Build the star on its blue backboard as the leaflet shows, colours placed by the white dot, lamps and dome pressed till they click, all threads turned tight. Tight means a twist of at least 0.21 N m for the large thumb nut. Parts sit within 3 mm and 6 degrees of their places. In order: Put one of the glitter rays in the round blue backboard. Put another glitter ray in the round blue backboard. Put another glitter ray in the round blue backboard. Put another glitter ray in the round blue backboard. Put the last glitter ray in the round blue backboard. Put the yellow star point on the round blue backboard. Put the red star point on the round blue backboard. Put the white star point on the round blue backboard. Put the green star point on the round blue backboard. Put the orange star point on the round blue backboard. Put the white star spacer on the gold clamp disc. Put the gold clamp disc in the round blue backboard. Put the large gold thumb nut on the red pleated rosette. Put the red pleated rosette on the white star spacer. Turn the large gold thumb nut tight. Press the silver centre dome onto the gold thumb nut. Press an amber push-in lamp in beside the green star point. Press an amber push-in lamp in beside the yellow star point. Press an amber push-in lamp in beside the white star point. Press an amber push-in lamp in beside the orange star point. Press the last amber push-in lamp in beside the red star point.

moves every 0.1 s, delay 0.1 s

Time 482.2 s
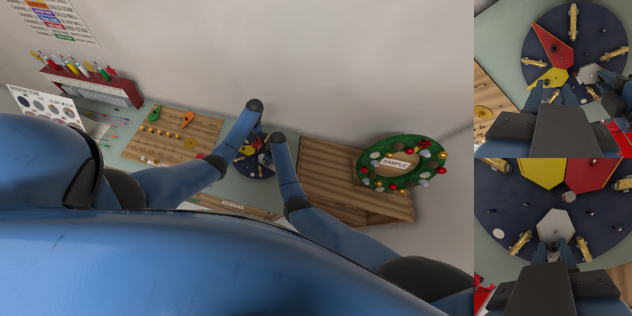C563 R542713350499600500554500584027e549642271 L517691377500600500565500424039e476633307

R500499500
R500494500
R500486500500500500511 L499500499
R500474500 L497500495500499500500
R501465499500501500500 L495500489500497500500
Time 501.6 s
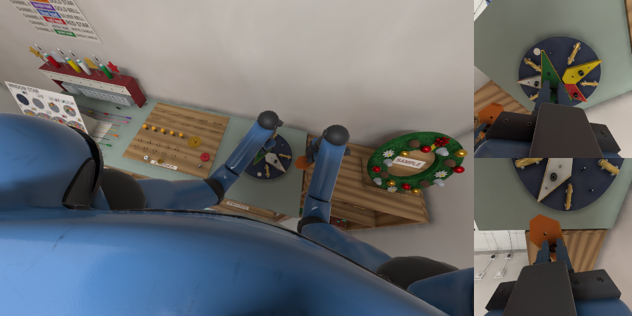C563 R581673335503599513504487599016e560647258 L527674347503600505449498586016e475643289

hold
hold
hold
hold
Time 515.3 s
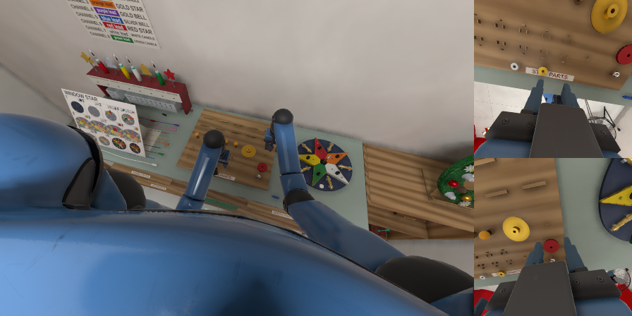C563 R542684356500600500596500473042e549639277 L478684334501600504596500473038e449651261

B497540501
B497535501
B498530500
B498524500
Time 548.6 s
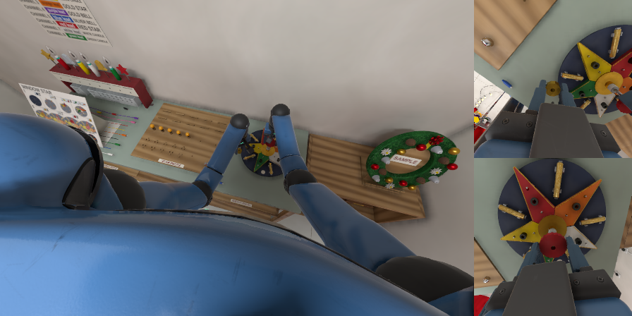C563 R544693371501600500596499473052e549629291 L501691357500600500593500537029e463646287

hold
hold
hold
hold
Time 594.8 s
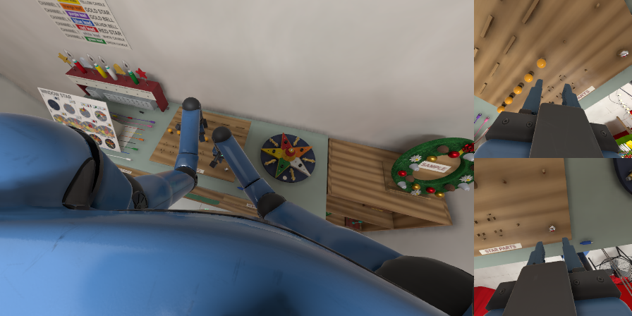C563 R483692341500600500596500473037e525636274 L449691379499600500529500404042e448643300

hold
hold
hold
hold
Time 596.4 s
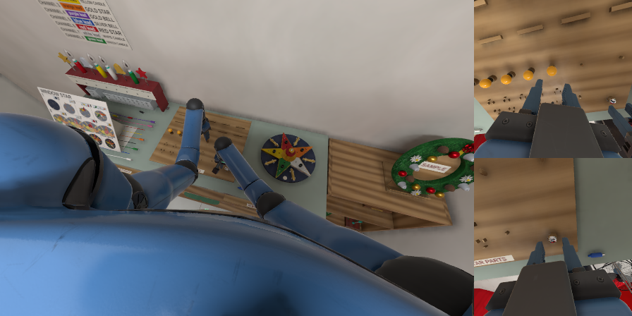C563 R483708341500600500596500473037e525636274 L451699385500600500583500445042e450639306

L502506506501482500500
L502506506500483500500
L501505505500485499500
L501504503500488499500
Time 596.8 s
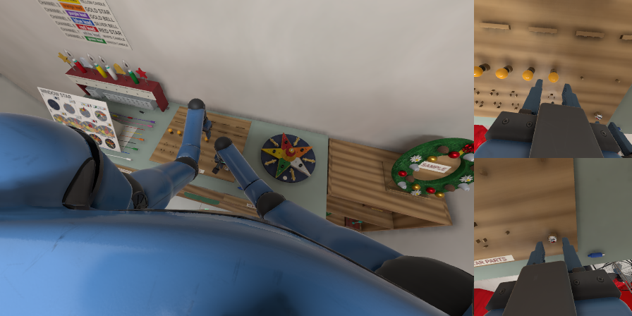C563 R483708341500600500596500473037e525636274 L452701388500600500594500465042e450638308

L500502502500493500500
hold
hold
hold
hold
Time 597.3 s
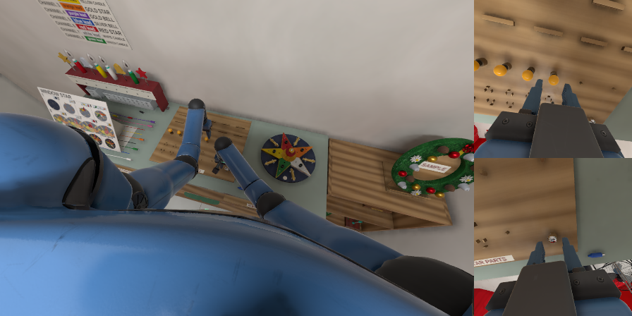C563 R483708341500600500596500473037e525636274 L452702389500600500597500474042e450637309

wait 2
R500504500 L501504500
R499509501 L502510500
R499514501 L501516500
R500517501 L501519500
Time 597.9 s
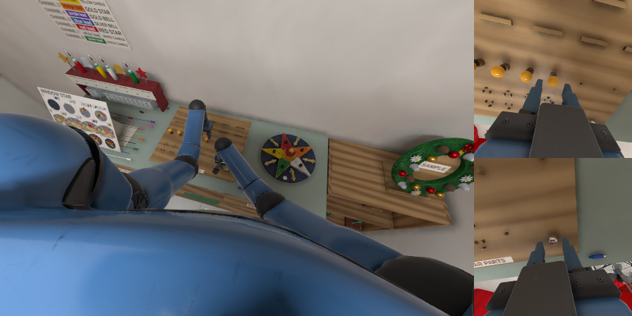C563 R483710341500600500596500473037e525635275 L452704389500600500596500474042e450637309

R500515500 L500517500
R500510500 L500511500
L500505500
R500501500
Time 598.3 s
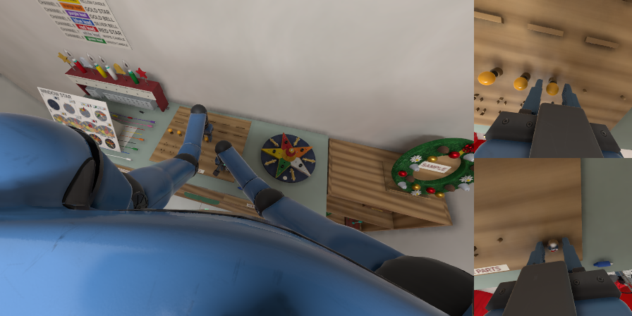C563 R483717341500600500596500473037e524634277 L452712389500600500596500474042e450636310

hold
R500500500500500499463 L500499499500501500460
hold
L500500500
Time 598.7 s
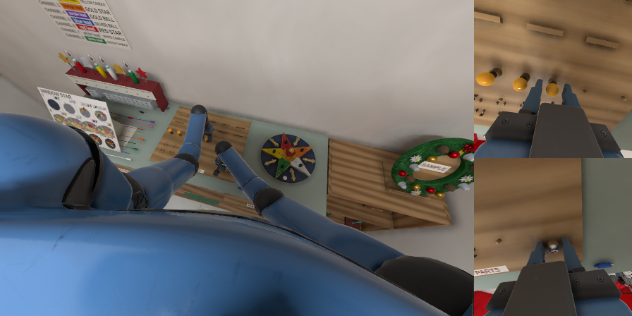C563 R483717341501600500596499473037e523633277 L452712389500600500596500473042e450636310

R500499499
hold
hold
R500500500
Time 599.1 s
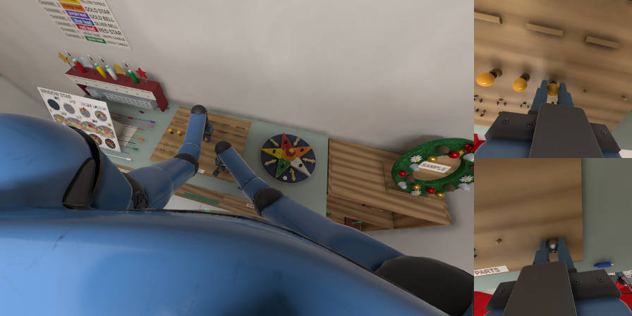C563 R483717341501600500596499473021e523633277 L452712389500600500596500473023e450636311

hold
hold
R500493500
R500485500
R500475499
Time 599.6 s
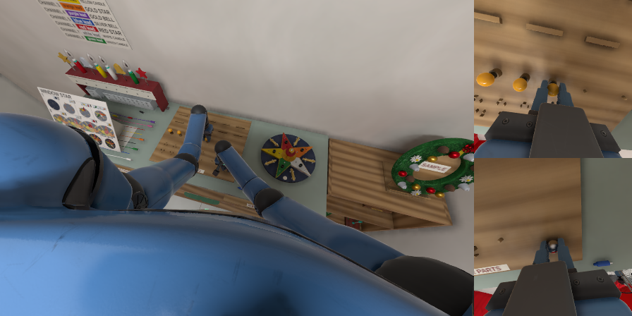C563 R483715341500600500596500473021e524634277 L452712389500600500596500473023e450636310

R501466499 L500499500
R503459500 L500493500
R508458502 L500485500
R521466505 L500474499
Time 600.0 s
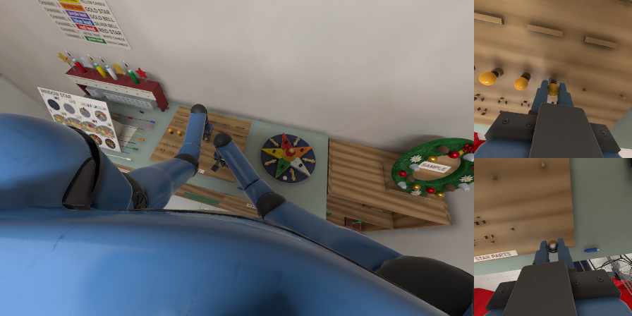C563 R484700341500600500596500473021e526636274 L452710389500600500596500473023e450636310

R535477508 L501464499
R544488510 L504459498
R549496512500500500500 L511459496
R552501512 L525469490
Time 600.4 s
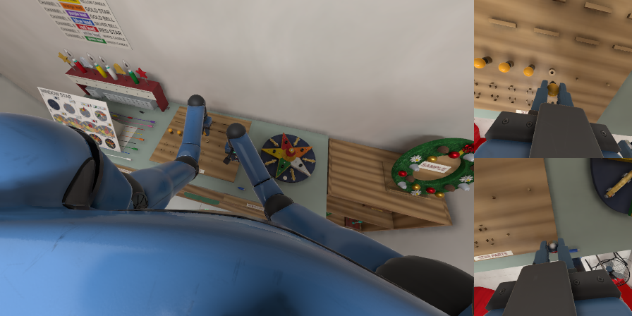C563 R500691345500600500596500473021e532639273 L454694388500600500596500473023e451638308

R552501512 L538480485500499500500
R551501512 L546490482
R551501512 L550497481
R551501512 L551500480
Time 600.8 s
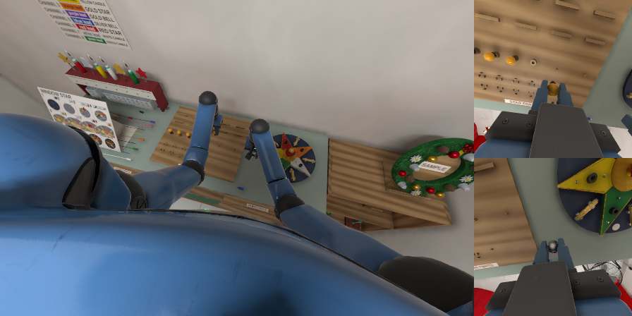C563 R522691350500600500596500474021e541640273 L471686382500600501596501474023e456640304

R551501512 L551500481
R550500512 L551500481
R550500512 L550500481
R551501512 L550500480
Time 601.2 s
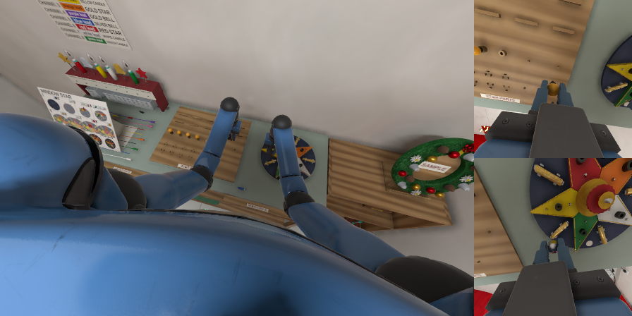C563 R545692356500600500596500474021e549640276 L493686373500600501596501474023e463641300

R550501512 L550500480
R546500511 L550500481
R541500510 L550500481
R530500507 L547499482
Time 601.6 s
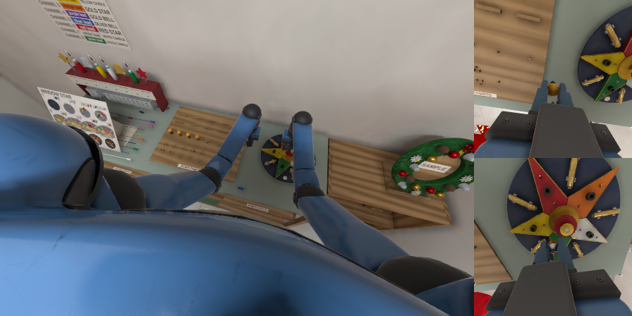C563 R566692361500600500596500473021e557637281 L515687364500600500596501474023e471640298

R518500504 L541499484
R508500501 L530499489
L518499493
R499499500 L507500496
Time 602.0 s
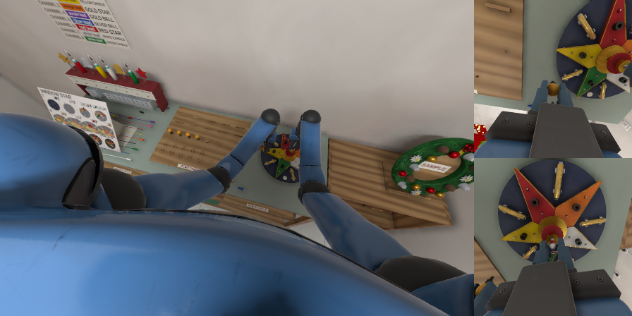C563 R573693362500600500596500474021e561634283 L531686358500600500596501474023e479638297

L502500499
hold
hold
hold
hold
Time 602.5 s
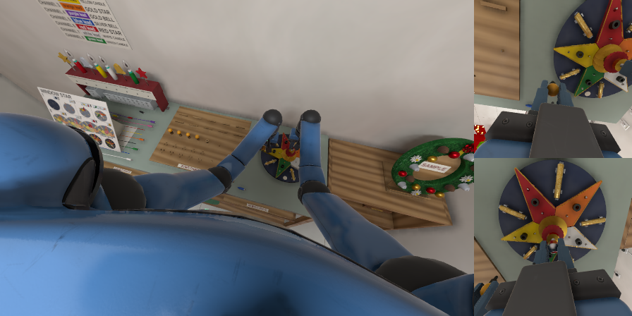C563 R573693362500600500596500473021e561634283 L533686358500600500596500474023e481637297

hold
R500502500
R499506499
R499508499
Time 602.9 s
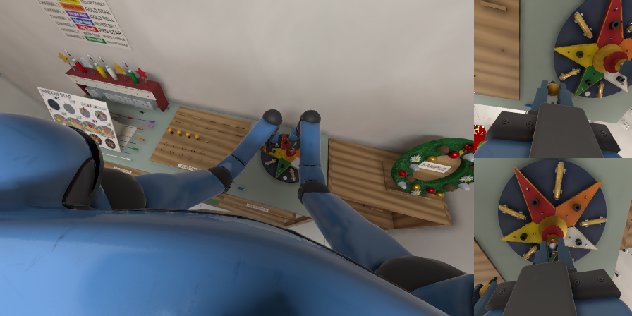C563 R573693362500600500596500473021e561634283 L533686358500600500596500474023e481637297

R500509500
R500510500
R500511499
R500511499
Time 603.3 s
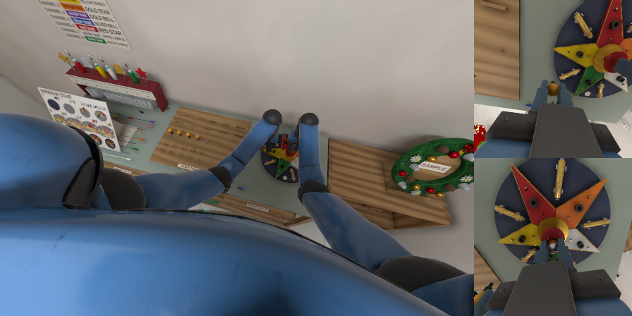C563 R573697363500600500596500473021e561634284 L533686358500600500596500474023e481637298

R500515499
hold
hold
R500515499
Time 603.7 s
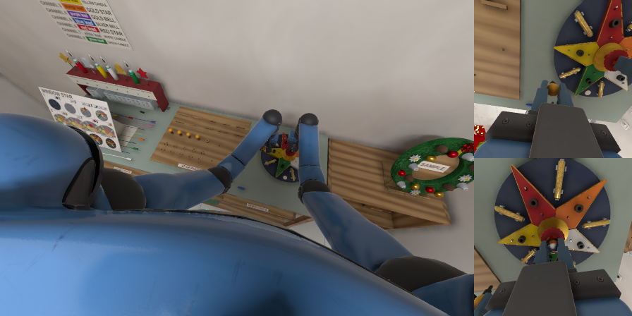C563 R574697364501600501596500473021e562634286 L533686358500600501596500474023e481637299

hold
hold
R500510499
R500506499 L501501503
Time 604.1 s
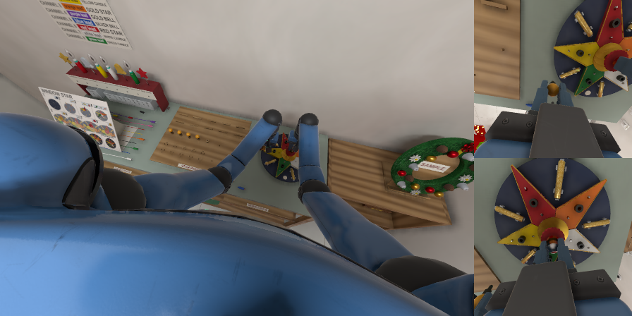C563 R574697364501600501596500473021e562634285 L533686358500600501596500474023e481637299

R500502499
R500498499
hold
R500497500
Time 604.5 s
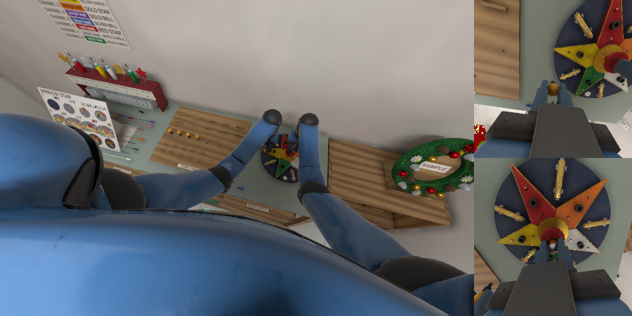C563 R573697362500600500596500473021e561635283 L533686357500600500596500474023e481637297

hold
hold
R500497500500500500513
hold
hold
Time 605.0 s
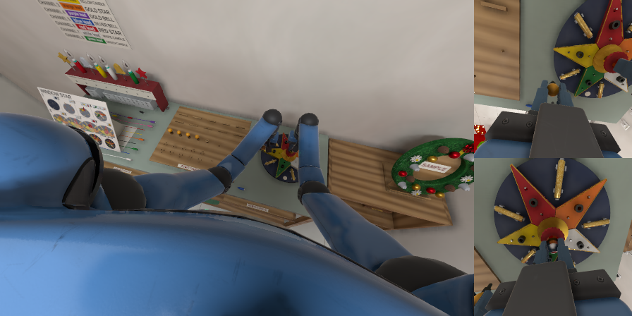C563 R573697362501600500596499474021e561635283 L533686357500600500596500474023e481637297

R500498499500500501500
R499499499
R499494499
R500488500500500500508
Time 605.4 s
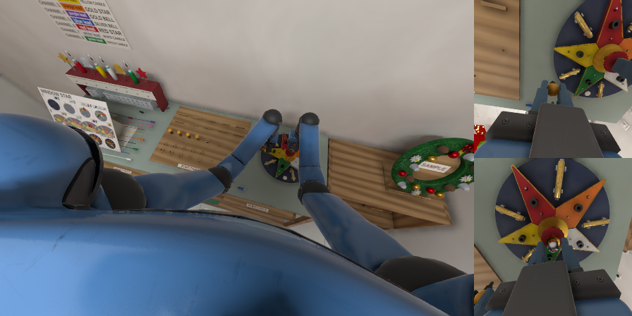C563 R573695362500600500596500473034e561635283 L533686358500600500596500474023e481637297

R500485499
R500484499
R504488496
R510492491 L501500499
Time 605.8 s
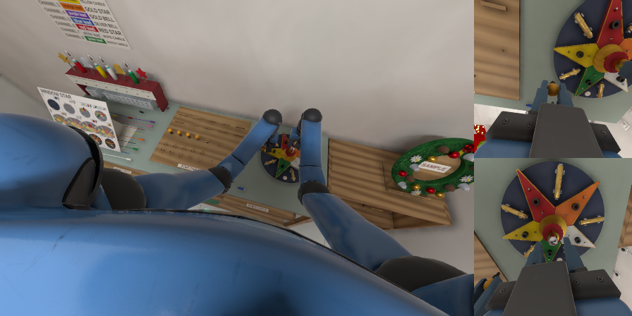C563 R573689362500600500596500474042e561635283 L533686358500600500596500474023e481637297

R520497482 L506499497
R530499474 L513498494
R537501468 L525498488
R540503466 L535498483
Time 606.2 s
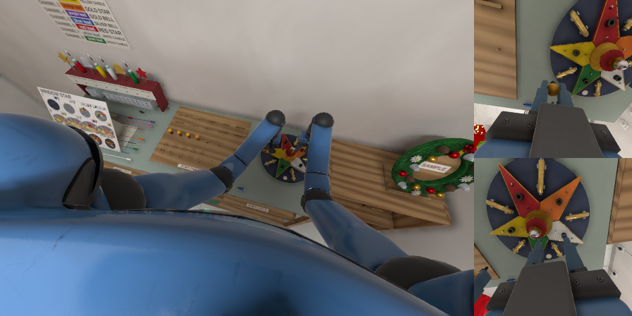C563 R586688351500600501596500473042e565640274 L539686355500600500596500474023e484636297

R539503466 L542497480
R535502470 L545498479
R525502479 L539506481
R514502487 L530516486
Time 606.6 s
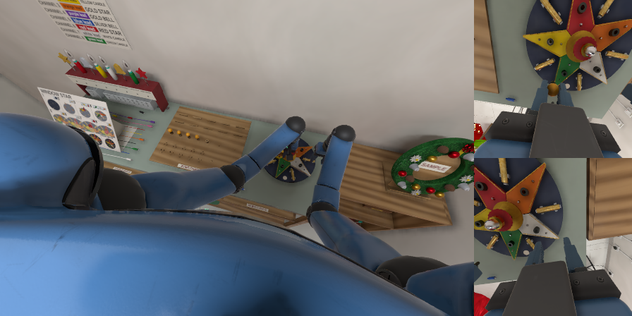C563 R600689340500600501596501473042e568642268 L555686347500600500596501474023e492632297

R506501494 L516528493
L505534498
L500528500
L499518500
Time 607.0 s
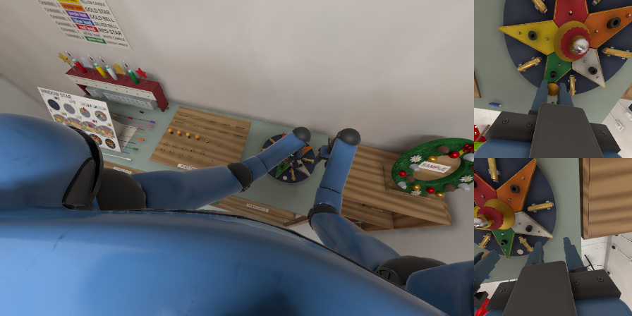C563 R602690337500600500596500474042e569643265 L562698344500600500596500474023e498628297

L500508500
hold
hold
hold
